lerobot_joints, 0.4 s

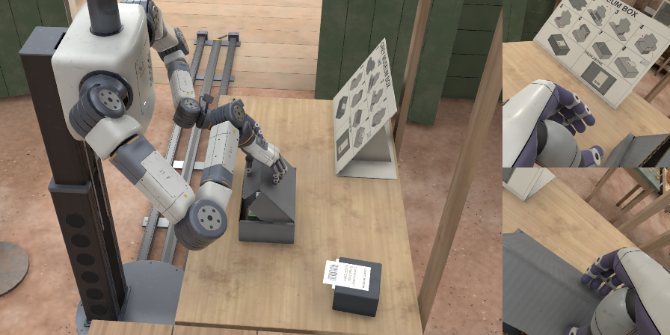R joints 49 27 -73 124 23 -101 79, 438 -40 971, -5 0 -100, 100 -1 -5, 58, tips 15 8 125, 21 80 126, 4 82 125, -12 78 122, -27 80 110. L joints 7 50 -71 130 -46 -79 163, 403 156 933, 72 -49 -49, -57 -82 -1, 25, tips 15 -24 123, 21 -65 125, 4 -64 125, -12 -64 121, -27 -65 109. Torso joints 795. Base. Camera 484 -1335 2134, -5 75 -66, 100 6 0
{"right_j1.pos": 49.2, "right_j2.pos": 27.2, "right_j3.pos": -73.3, "right_j4.pos": 123.8, "right_j5.pos": 22.7, "right_j6.pos": -101.3, "right_j7.pos": 78.7, "right_grip.pos": 60, "right_thumb_x.pos": 14.6, "right_thumb_y.pos": 8.1, "right_thumb_z.pos": 125.0, "right_index_x.pos": 20.6, "right_index_y.pos": 80.5, "right_index_z.pos": 125.6, "right_middle_x.pos": 3.9, "right_middle_y.pos": 81.5, "right_middle_z.pos": 125.3, "right_ring_x.pos": -12.2, "right_ring_y.pos": 78.2, "right_ring_z.pos": 121.6, "right_little_x.pos": -27.2, "right_little_y.pos": 80.1, "right_little_z.pos": 109.6, "left_j1.pos": 7.1, "left_j2.pos": 49.9, "left_j3.pos": -70.7, "left_j4.pos": 130.4, "left_j5.pos": -46.2, "left_j6.pos": -79.4, "left_j7.pos": 162.8, "left_grip.pos": 26, "left_thumb_x.pos": 15.1, "left_thumb_y.pos": -24.3, "left_thumb_z.pos": 123.4, "left_index_x.pos": 20.9, "left_index_y.pos": -65.2, "left_index_z.pos": 125.3, "left_middle_x.pos": 3.7, "left_middle_y.pos": -63.9, "left_middle_z.pos": 124.7, "left_ring_x.pos": -11.9, "left_ring_y.pos": -64.2, "left_ring_z.pos": 121.3, "left_little_x.pos": -27.2, "left_little_y.pos": -64.8, "left_little_z.pos": 109.4, "t1.pos": 795.3, "forward.pos": 0.0, "left.pos": 0.0, "turn_left.pos": 0.0}

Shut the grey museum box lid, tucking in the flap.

{"right_j1.pos": 47.8, "right_j2.pos": 28.1, "right_j3.pos": -77.8, "right_j4.pos": 125.8, "right_j5.pos": 11.8, "right_j6.pos": -99.5, "right_j7.pos": 81.2, "right_grip.pos": 48, "right_thumb_x.pos": 15.6, "right_thumb_y.pos": 15.0, "right_thumb_z.pos": 124.4, "right_index_x.pos": 20.6, "right_index_y.pos": 75.9, "right_index_z.pos": 125.6, "right_middle_x.pos": 3.9, "right_middle_y.pos": 76.4, "right_middle_z.pos": 125.3, "right_ring_x.pos": -12.2, "right_ring_y.pos": 72.6, "right_ring_z.pos": 121.6, "right_little_x.pos": -27.2, "right_little_y.pos": 75.9, "right_little_z.pos": 109.6, "left_j1.pos": 14.3, "left_j2.pos": 62.8, "left_j3.pos": -67.5, "left_j4.pos": 134.7, "left_j5.pos": -28.4, "left_j6.pos": -67.3, "left_j7.pos": 155.7, "left_grip.pos": 22, "left_thumb_x.pos": 15.2, "left_thumb_y.pos": -28.7, "left_thumb_z.pos": 124.2, "left_index_x.pos": 21.1, "left_index_y.pos": -65.1, "left_index_z.pos": 125.2, "left_middle_x.pos": 3.7, "left_middle_y.pos": -63.5, "left_middle_z.pos": 125.0, "left_ring_x.pos": -12.8, "left_ring_y.pos": -65.3, "left_ring_z.pos": 121.3, "left_little_x.pos": -27.1, "left_little_y.pos": -66.3, "left_little_z.pos": 109.4, "t1.pos": 795.0, "forward.pos": 0.0, "left.pos": -0.2, "turn_left.pos": 0.0}
